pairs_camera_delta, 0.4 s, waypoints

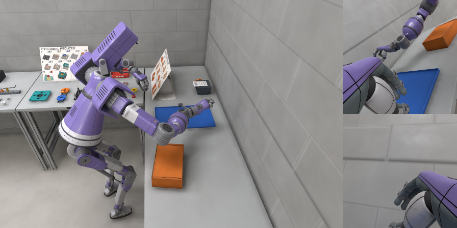R 249 -64 1556, 59 -1 80, 66 -57 -49, 33, tips 15 23 124, 24 71 125, 6 71 125, -10 40 66. L -201 -181 1703, 26 87 42, -73 -11 68, 15, tips 15 -32 124, 23 -62 125, 6 -63 126, -10 -40 66. Base. Camera 1093, 0 -78 -62

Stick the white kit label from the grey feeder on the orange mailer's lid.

R: position x=-1 y=-1 z=+0 rotation rx=-0.1 ry=+0.1 rz=+0.0 grip=+1 thumb thumb_x=+0 thumb_y=+0 thumb_z=+0 index index_x=+0 index_y=-1 index_z=+0 middle middle_x=+0 middle_y=+0 middle_z=+0 ring ring_x=-1 ring_y=+0 ring_z=+0 | L: position x=-1 y=+0 z=+1 rotation rx=-0.1 ry=+0.0 rz=+0.0 grip=-1 thumb thumb_x=+0 thumb_y=+0 thumb_z=+0 index index_x=+0 index_y=+0 index_z=+0 middle middle_x=+0 middle_y=+1 middle_z=+0 ring ring_x=+0 ring_y=+0 ring_z=+0 | base forward=+36 left=+56 turn_left=+12.2
